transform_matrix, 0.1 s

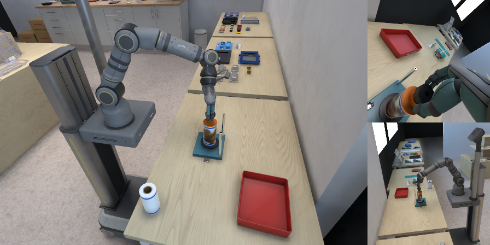R 506 -11 192, 1 1 -100, 11 -99 0, 45, tips 13 10 105, 18 68 106, 3 69 105. Base. Camera 591 -701 708, -22 75 -63, 97 23 -6
matrix: 0.994 0.106 0.005 0.506 0.106 -0.994 0.005 -0.011 0.006 -0.005 -1.000 0.192; gripper: 0.045; thumb: 0.013 0.010 0.105; index: 0.018 0.068 0.106; middle: 0.003 0.069 0.105
base: 0.000 0.000 0.000

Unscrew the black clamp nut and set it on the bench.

matrix: 0.896 -0.445 0.000 0.506 -0.445 -0.896 -0.004 -0.012 0.002 0.003 -1.000 0.191; thumb: 0.013 0.011 0.105; index: 0.018 0.068 0.105; middle: 0.003 0.068 0.105
